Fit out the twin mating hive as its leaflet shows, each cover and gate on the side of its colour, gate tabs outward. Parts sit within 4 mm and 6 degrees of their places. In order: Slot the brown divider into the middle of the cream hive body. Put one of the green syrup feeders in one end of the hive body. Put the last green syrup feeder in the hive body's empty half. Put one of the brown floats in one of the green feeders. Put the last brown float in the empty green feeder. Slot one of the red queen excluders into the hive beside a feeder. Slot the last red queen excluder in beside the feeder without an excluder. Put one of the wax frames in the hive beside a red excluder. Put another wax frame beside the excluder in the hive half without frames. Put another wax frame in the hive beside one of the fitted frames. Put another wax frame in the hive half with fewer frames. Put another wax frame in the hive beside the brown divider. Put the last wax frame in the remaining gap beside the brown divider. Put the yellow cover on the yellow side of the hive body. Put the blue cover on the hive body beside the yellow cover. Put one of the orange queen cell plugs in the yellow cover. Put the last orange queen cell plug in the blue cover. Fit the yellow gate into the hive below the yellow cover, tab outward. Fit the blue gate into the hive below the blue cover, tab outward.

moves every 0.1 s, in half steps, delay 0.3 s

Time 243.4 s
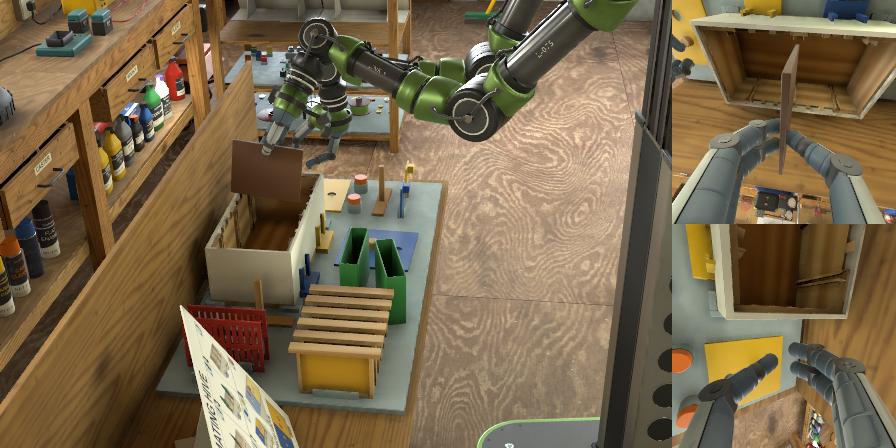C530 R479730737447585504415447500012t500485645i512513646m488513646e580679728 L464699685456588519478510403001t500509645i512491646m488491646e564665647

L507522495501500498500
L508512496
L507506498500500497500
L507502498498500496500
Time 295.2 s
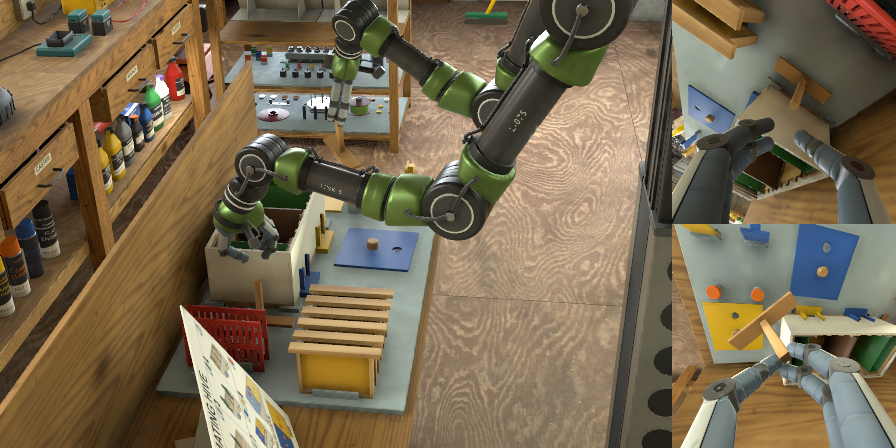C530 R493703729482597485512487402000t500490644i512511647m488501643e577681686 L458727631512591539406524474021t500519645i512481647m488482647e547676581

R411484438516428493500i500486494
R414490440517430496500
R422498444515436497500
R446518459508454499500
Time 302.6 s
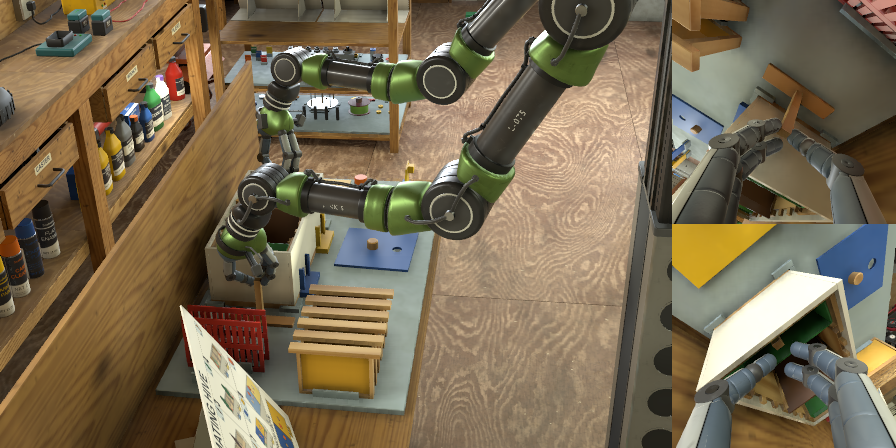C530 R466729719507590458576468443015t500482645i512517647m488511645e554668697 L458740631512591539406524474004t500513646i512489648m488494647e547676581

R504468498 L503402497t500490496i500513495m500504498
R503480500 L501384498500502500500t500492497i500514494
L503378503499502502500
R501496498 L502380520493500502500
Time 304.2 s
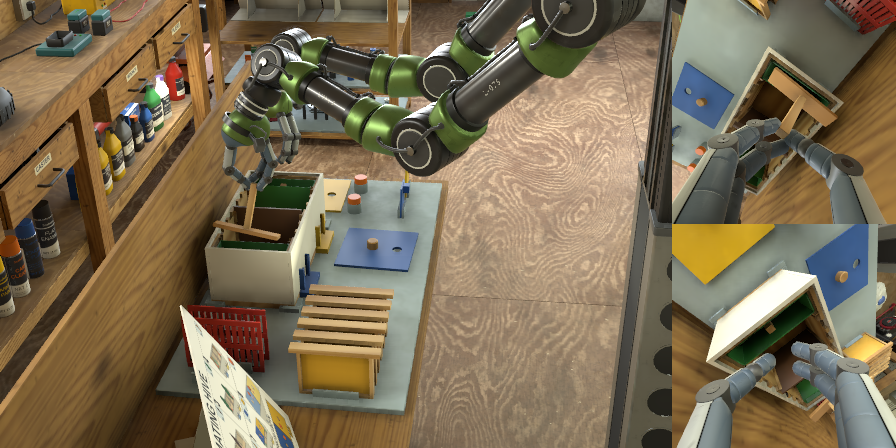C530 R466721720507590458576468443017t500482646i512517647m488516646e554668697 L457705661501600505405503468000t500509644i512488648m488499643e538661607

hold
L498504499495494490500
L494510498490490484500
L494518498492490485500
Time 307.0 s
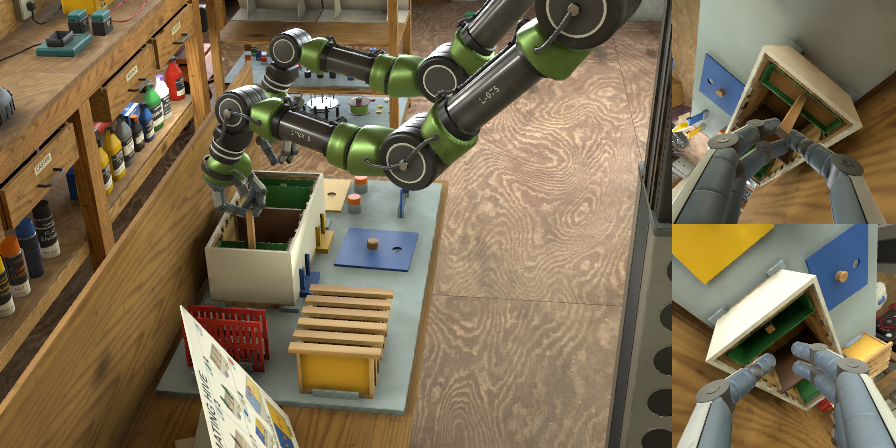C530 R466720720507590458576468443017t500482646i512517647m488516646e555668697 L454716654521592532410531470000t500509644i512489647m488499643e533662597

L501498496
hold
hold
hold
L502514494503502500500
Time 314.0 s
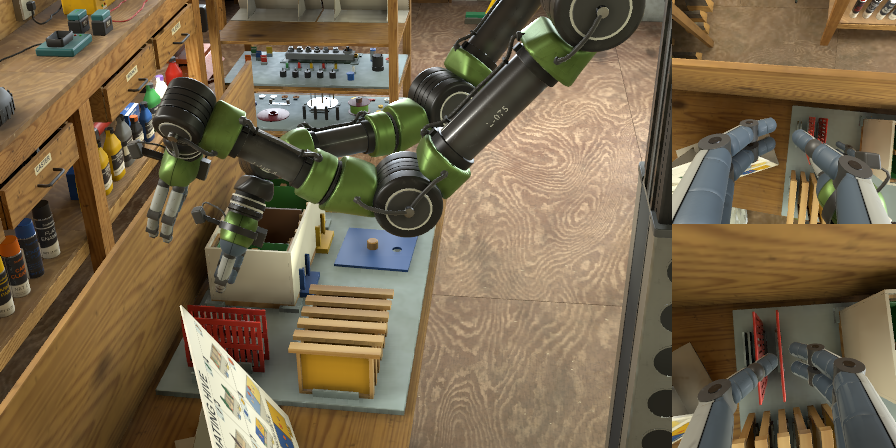C530 R446724603467593516520491597013t500484645i512514647m488514647e548662647 L430682579469595494514511598017t500518646i512483646m488484647e524662565

hold
hold
hold
R503498503 L503498503
R503498505 L503498505
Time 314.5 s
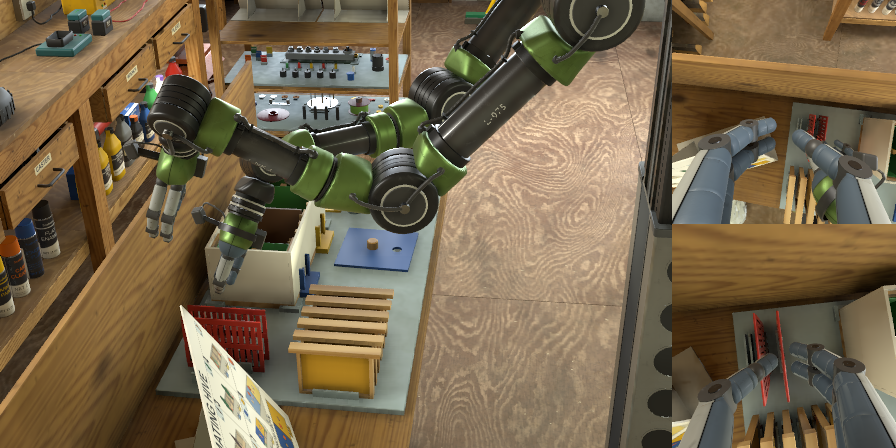C530 R446724603467593516521491597013t500484645i512514647m488514647e548662647 L430682579470595494514511598017t500518646i512483646m488484647e524662565

hold
hold
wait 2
R505480507500498500500t500492500i500509500m500508500
R506464515501494498500t500483500i500517500m500517500
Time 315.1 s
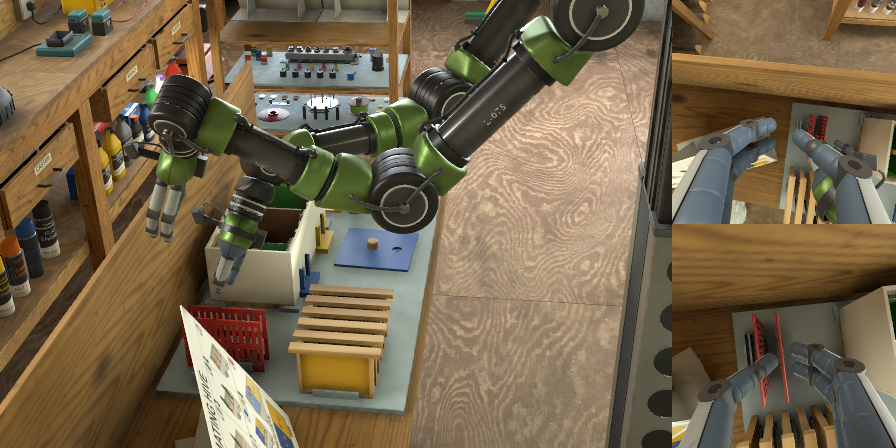C530 R446724604467593516521491597013t500484645i512514647m488514647e548662647 L430682579470595494514511598017t500518646i512483646m488484647e524662565

R509462545508480496500t500476500i500522500m500522500
R515476575517464496500t500474500i500526500m500525500
R518490602522452495500i500520500m500520500
R519500613524446497500
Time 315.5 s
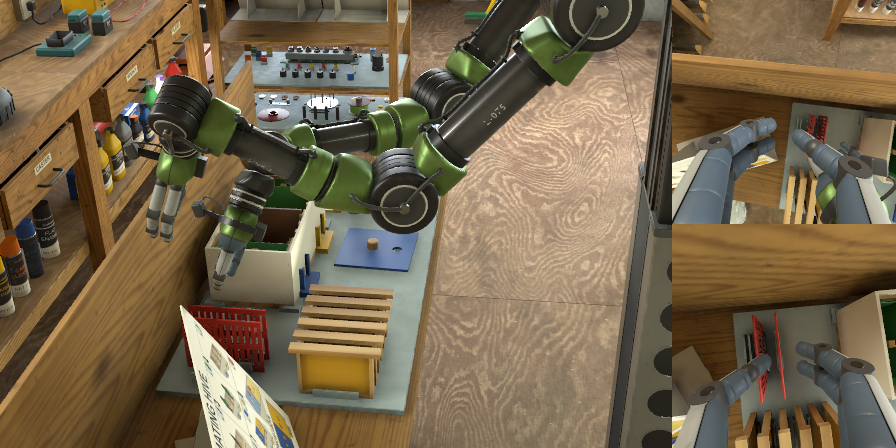C530 R447719606467593516517489598042t500469646i512528647m488528647e549663649 L430682579470595494514511598017t500518646i512483646m488484647e524662565

R520504619525444498500
R520506619524444499500
R520506619526444501500t500499500
R521508617526444504500
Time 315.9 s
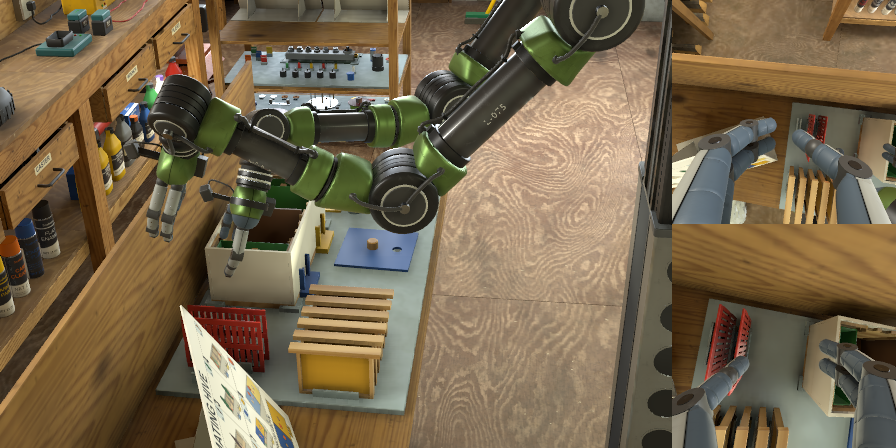C530 R449719625462591518486475596078t500452646i512547647m488547647e551667657 L430682579470595494514511598017t500518646i512483646m488484647e524662565

R521506615526446506500
R520506606523450507500
R516504587518460507500
R512502563513472506500
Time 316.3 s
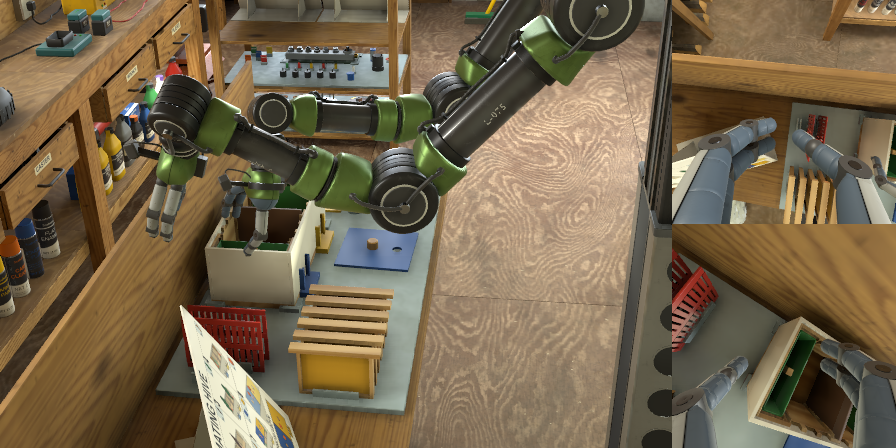C530 R452720646454587517456461580080t500451646i512548647m488548647e556672665 L430682579470595494514511598017t500518646i512483646m488484647e524662565

R509502536507484504500
hold
hold
R503498500
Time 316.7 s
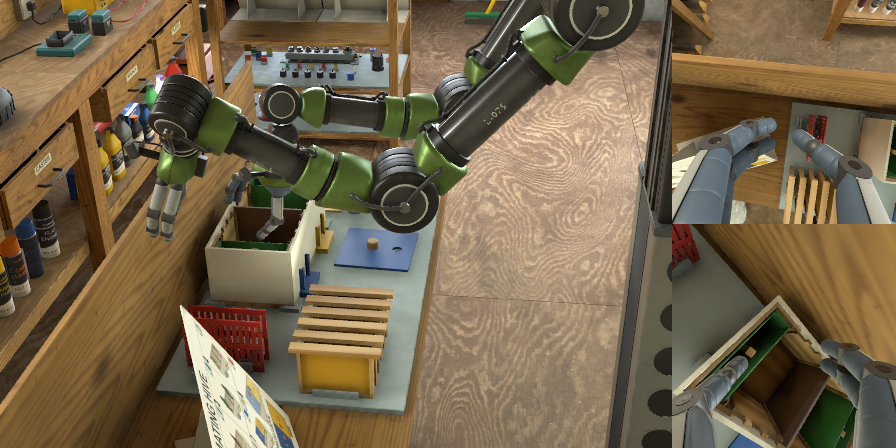C530 R454721658447584515442452566080t500451646i512548647m488548647e559674669 L430682579470595494514511598017t500518646i512483646m488484647e524662565

hold
hold
hold
R503524500
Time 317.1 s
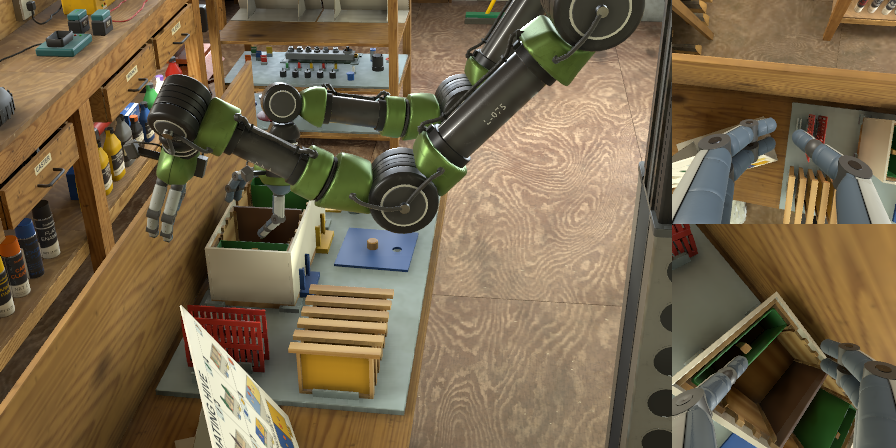C530 R454721659447584515442452566080t500451646i512548647m488548647e559674670 L430682579470595494514511598017t500518646i512483646m488484647e524662565

R503550497
R504560495
R503550497
R499528502
R495512503
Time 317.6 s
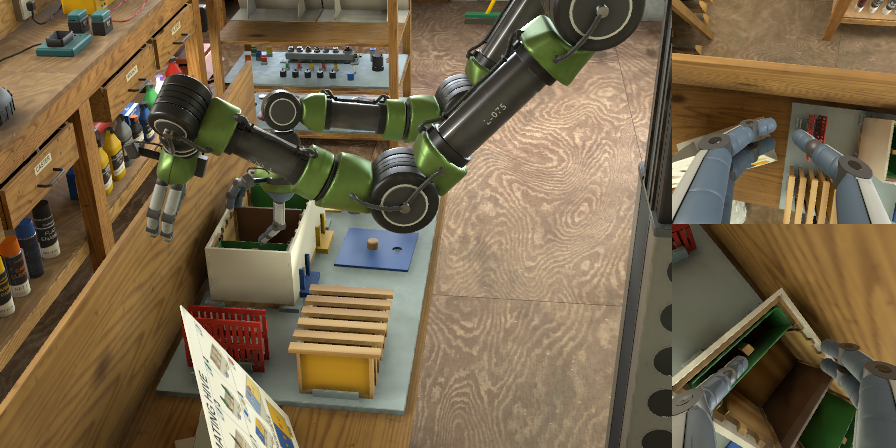C530 R454728658447584515442452566080t500451646i512548647m488548647e560674669 L430682579470595494514511598017t500518646i512483646m488484647e524662565

R492500504
R493498502
hold
hold
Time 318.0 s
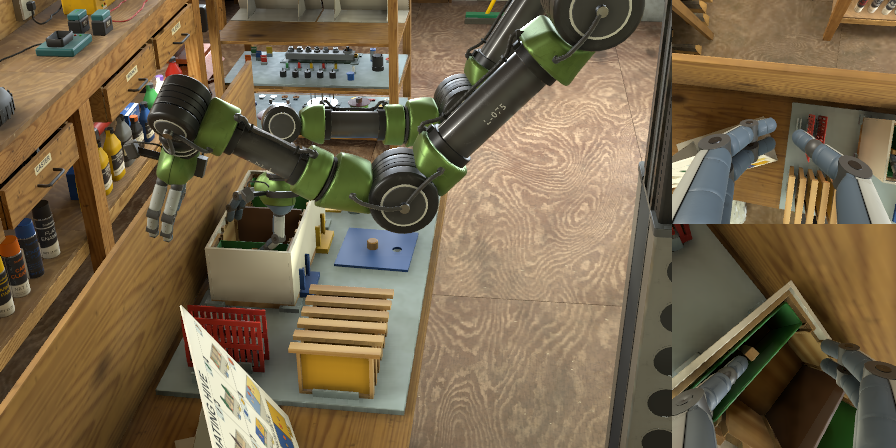C530 R453731658447584515442452566080t500451646i512548647m488548647e559674669 L430682579470595494514511598017t500518646i512483646m488484647e524662565

R507494501
R510486501
R510456501
R506428500
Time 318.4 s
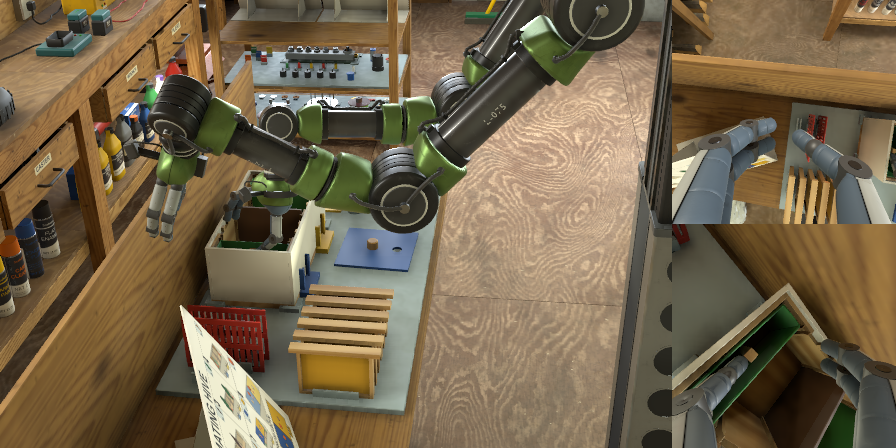C530 R452731659447584515442452566080t500451646i512548647m488548647e558674669 L430682579470595494514511598017t500518646i512483646m488484647e524662565

R506436500
hold
R503490500501502498500
hold
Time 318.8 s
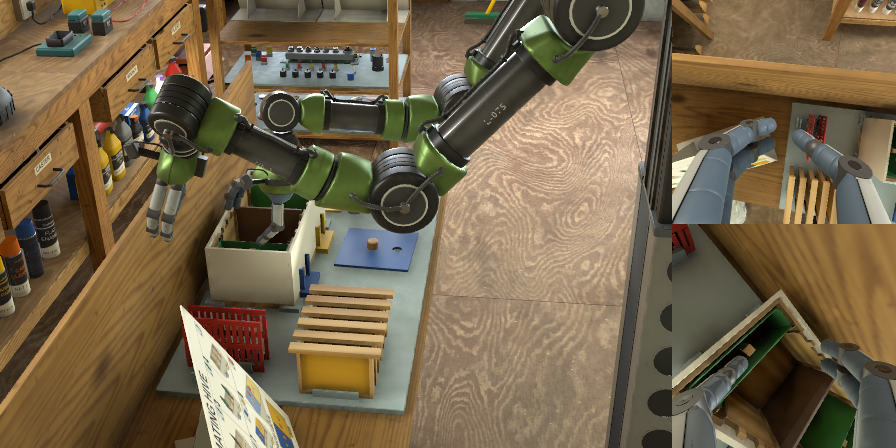C530 R453722658447584515442452566080t500451646i512548647m488548647e559674669 L430682579470595494514511598017t500518646i512483646m488484647e524662565

R502498501
R502496501t500504500i500497500m500497500
R503480497t500512500i500489500m500489500
R502466488497506500500t500512500
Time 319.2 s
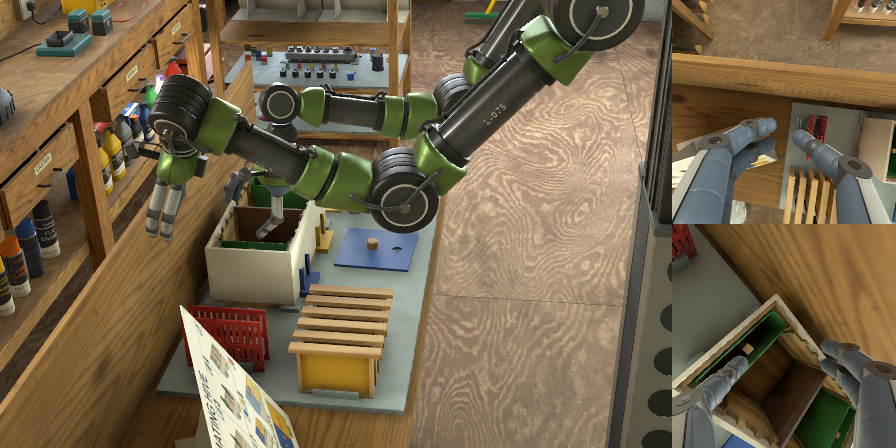C530 R453721658448584516442452566080t500451646i512548647m488548647e559674669 L430682579470595494514511598017t500518646i512483646m488484647e524662565

R497468458493520496500t500512500i500489500m500489500
R491484427485536493500t500512500i500488500m500488500
R486500399481548492500t500512500i500488500m500488500
R487512389477554493500t500512500i500487500m500487500
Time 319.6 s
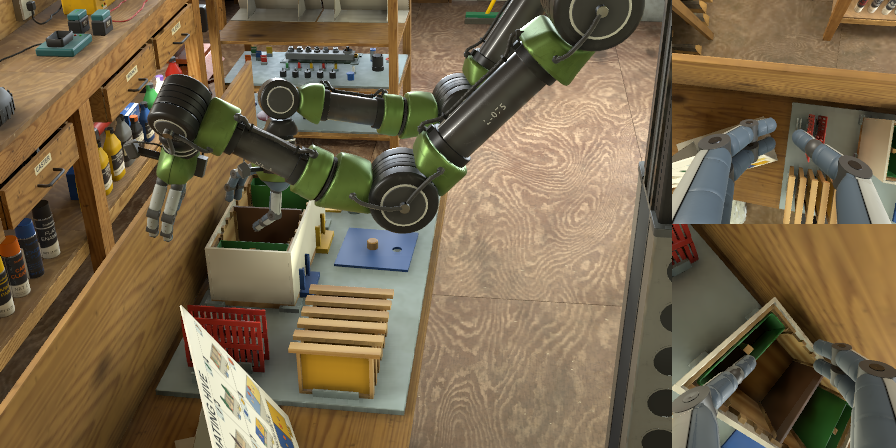C530 R453717656449584516445453569057t500463646i512538647m488538647e558673668 L430682579470595494514511598017t500518646i512483646m488484647e524662565

R486516383475556495500t500513500i500487500m500487500
R489518383474556496500t500508500
R489516383473556501500t500505499i500496499m500495499
R489518386472554502500t500503499i500496499m500496499
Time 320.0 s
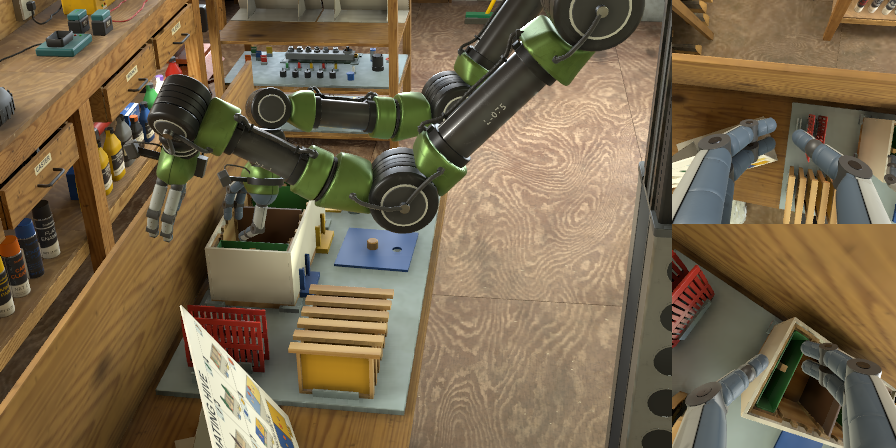C530 R450718637459589520468465588028t500478646i512523647m488523647e552669661 L430682579470595494514511598017t500518646i512483646m488484647e524662565

R488516390475552505500t500503499i500496499m500496499
R489516399476550506500t500507498i500494498m500494498
R492512417482540506500t500500501i500499500m500499500
R495508441485530506500t500503499i500497499m500497499
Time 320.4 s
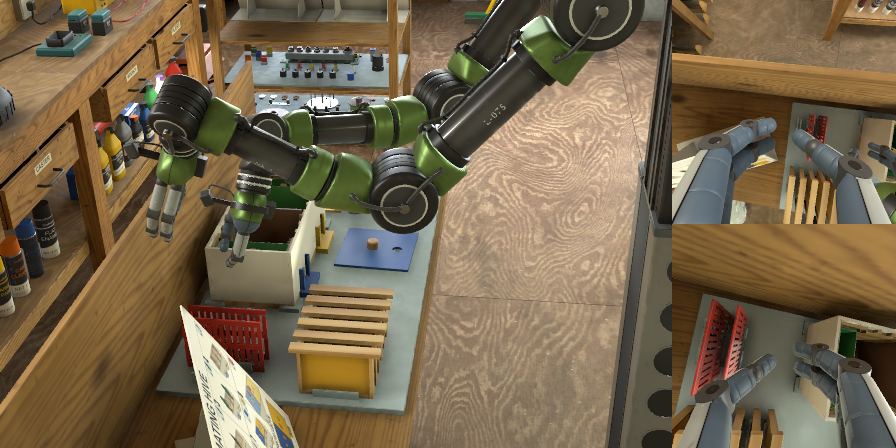C530 R448722616466592519500480598016t500484645i512517646m488517646e549665653 L430682579470595494514511598017t500518646i512483646m488484647e524662565

R499504467t500498501i500500501m500501501 L503498503
Ri500500501
R503498500499502502500t500498501
hold
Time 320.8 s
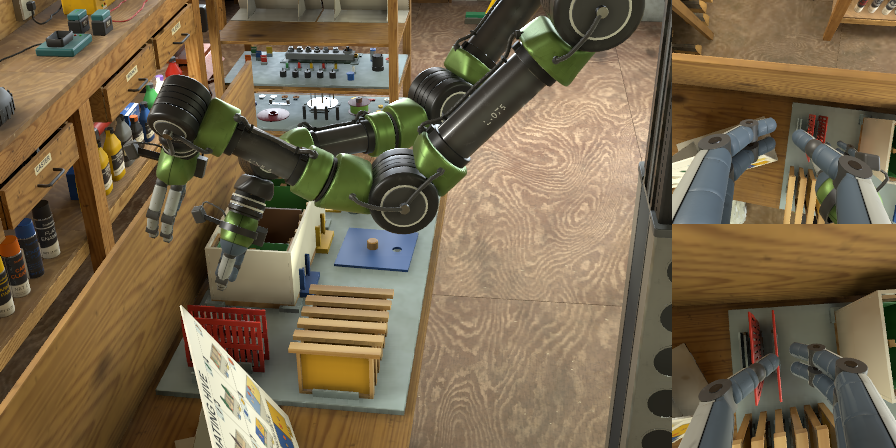C530 R447724604468593517520489597010t500487644i512514646m488514646e548662647 L430682579470595494514511598017t500518646i512483646m488484647e524662565

hold
R503514503
R503532503499500502500
R503552503
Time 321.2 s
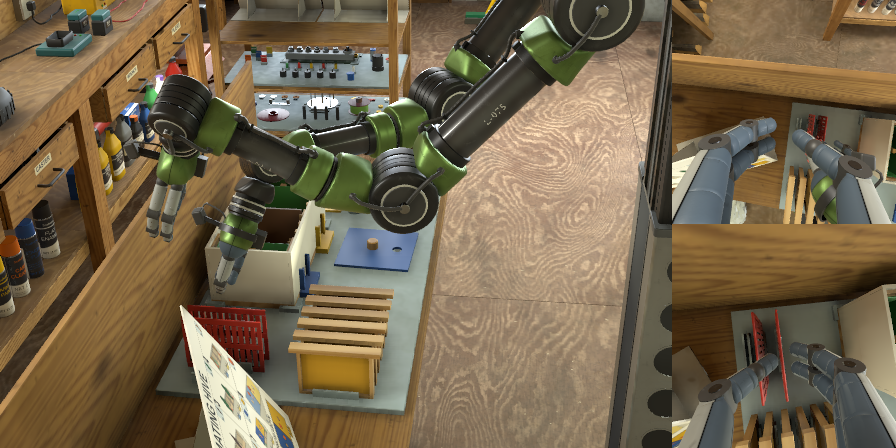C530 R447724604467593517521490597013t500485645i512514647m488515646e548662647 L430682579470595494514511598017t500518646i512483646m488484647e524662565

R505560504
R505554504499500502500
R505540504
R503522503
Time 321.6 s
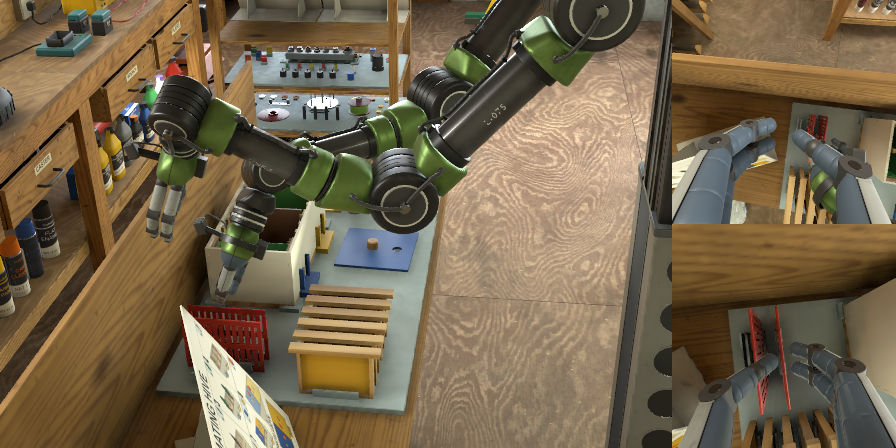C530 R447732604467593517522490597013t500485645i512514647m488515646e547661647 L430682579470595494514511598017t500518646i512483646m488484647e524662565

hold
hold
R504496501
hold
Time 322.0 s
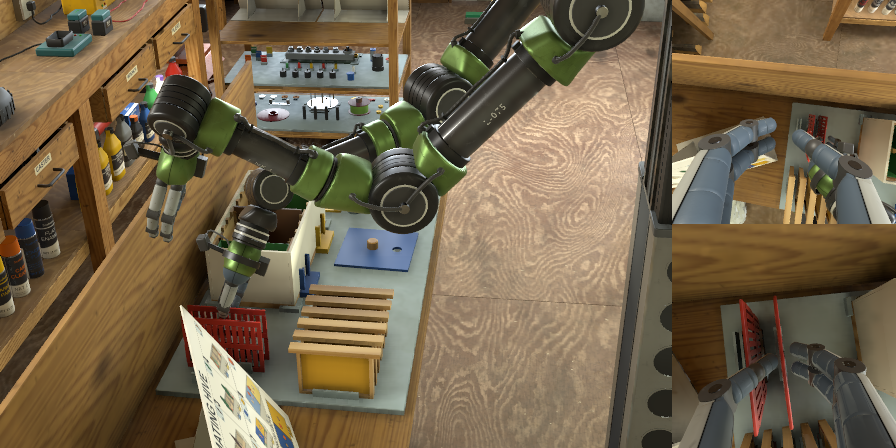C530 R447738604467593516522491597013t500485645i512514647m488515646e545659646 L430682579470595494514511598017t500518646i512483646m488484647e524662565

Rt500504500i500496500m500496500 Lt500498500i500502500m500502500
Rt500505500i500495500m500495500 Lt500496499m500503499
Ri500495500 Lt500498500i500502500m500501500
R504496501501498498500t500505500i500495500m500495500 Lt500497499i500502499m500503499
Rt500505500i500495500m500495500 Lt500501500i500501500m500500501
Rt500502500i500495500m500495500
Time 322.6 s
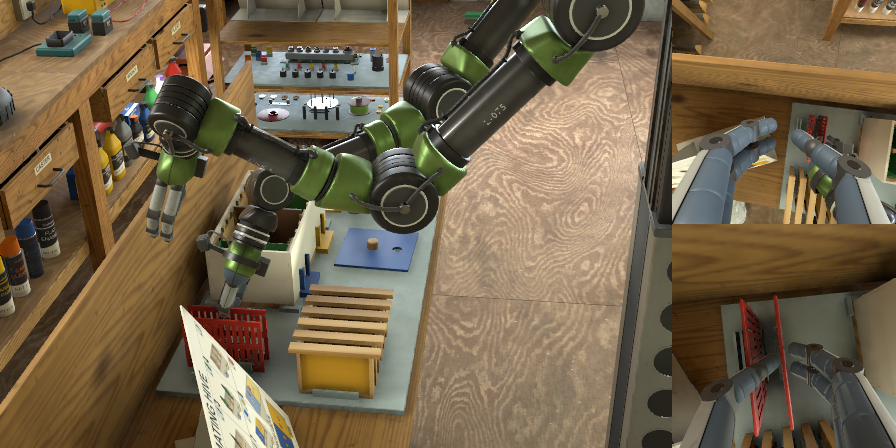C530 R447738604467593516522491597006t500488645i512511647m488511647e545659646 L430682579470595494514511598013t500515645i512485646m488486646e524662565

R504498501t500503498i500497498m500497498
Rt500509495i500493496m500494496
R504496501t500515493i500490495m500491495 Lm500500499
R503480503t500514493i500490495m500490495
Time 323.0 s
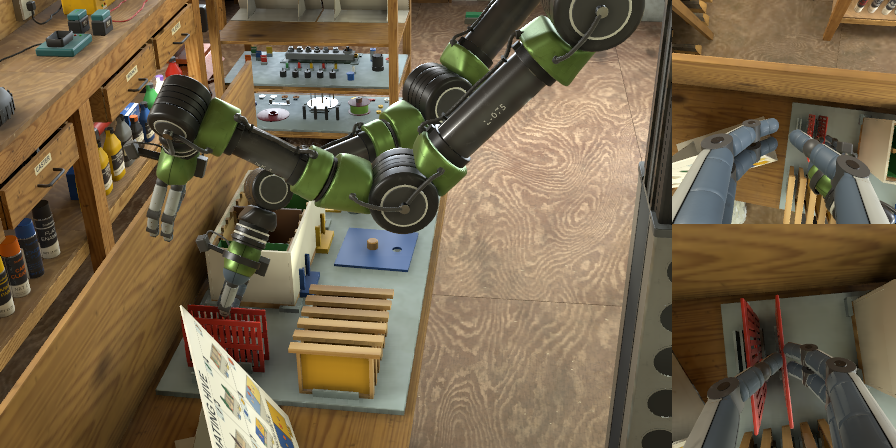C530 R447737604467593517521490597001t500490646i512508648m488508647e545659646 L430682579470595494514511598013t500515645i512486646m488486647e524662565

R503464503i500489495
R503440503
R504422501
R504402501
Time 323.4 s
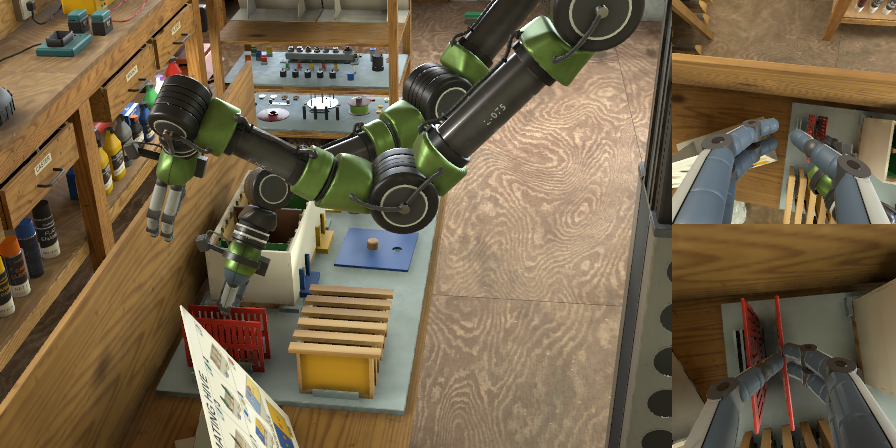C530 R447736604467593517521490597000t500492645i512507646m488508646e546660646 L430682579470595494514511598013t500516645i512486646m488486646e524662565

R505386504 L505500504
R507376516 L514510512500500497500
R510380535502500501500 L525524524498500496500
R515404565 L539542541498500490500
